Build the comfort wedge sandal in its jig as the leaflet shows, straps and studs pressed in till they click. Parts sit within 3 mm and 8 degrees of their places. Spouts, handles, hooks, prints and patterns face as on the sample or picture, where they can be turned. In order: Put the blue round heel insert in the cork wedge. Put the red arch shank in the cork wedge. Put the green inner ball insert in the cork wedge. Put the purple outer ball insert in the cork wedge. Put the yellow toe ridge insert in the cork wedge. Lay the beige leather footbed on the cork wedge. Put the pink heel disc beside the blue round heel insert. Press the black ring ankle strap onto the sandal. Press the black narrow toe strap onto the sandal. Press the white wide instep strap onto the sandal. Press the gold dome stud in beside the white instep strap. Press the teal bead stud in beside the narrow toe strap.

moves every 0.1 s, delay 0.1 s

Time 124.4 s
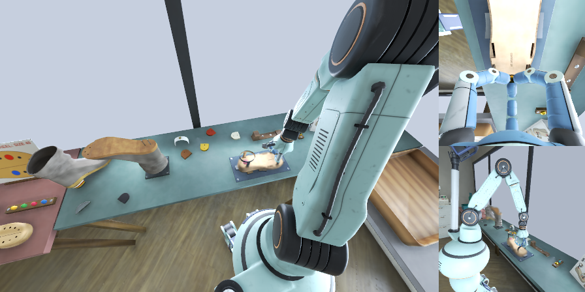C557 R572662342504600502531497595008t500488632i511506632m490506633e554522305

R502506500
R500506500
R500505500
hold
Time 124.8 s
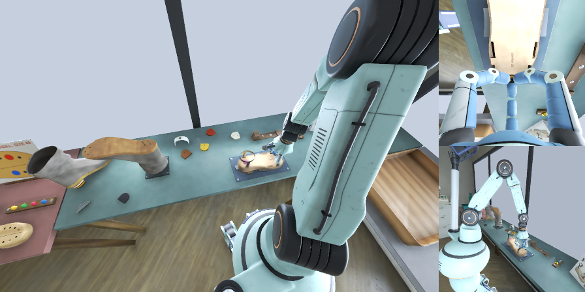C557 R573665342505600502531497595008t500488632i511506632m490506633e555523307

hold
hold
R500505500t500512492i484490486m517488484
R500510500t500514490i482489483m519487481
R500512500m519487480
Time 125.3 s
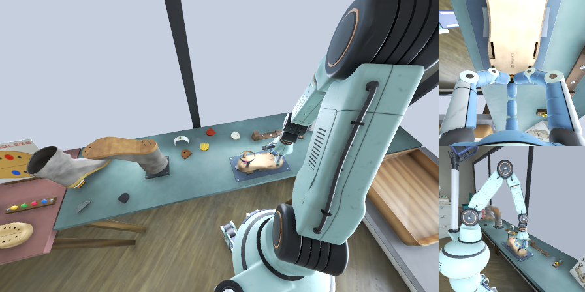C557 R573666342505600502531497595008t500488631i511506632m490506633e555524308

R500514500t500515490i481489483m520488481
R499514500i481489484
Rt500514492i481489486
hold
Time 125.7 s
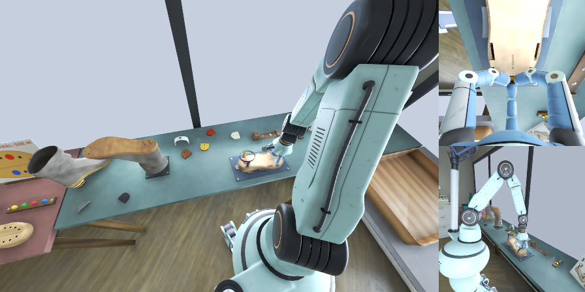C557 R573667342505600502531496595009t500488629i511507629m489506632e556525310

hold
R500507500
R500502500
R500498500
R500495500
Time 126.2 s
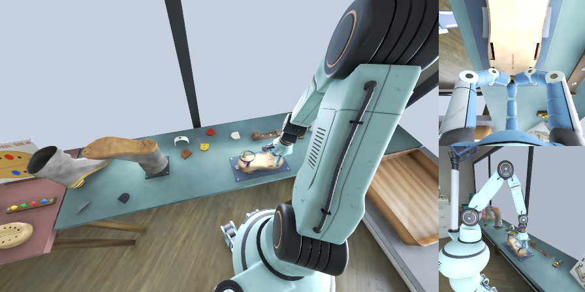C557 R573666341504600502531497595008t500488631i511506631m489506633e555524309

Rt500513491i482490485m519489482
R499498500t500512491i483490486m518490484
hold
R500499500i483490485
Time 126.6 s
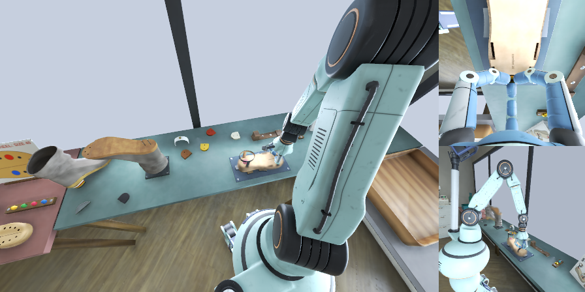C557 R573665342505600502531497595008t500488631i511506632m489506633e555524308

hold
hold
hold
R500502500
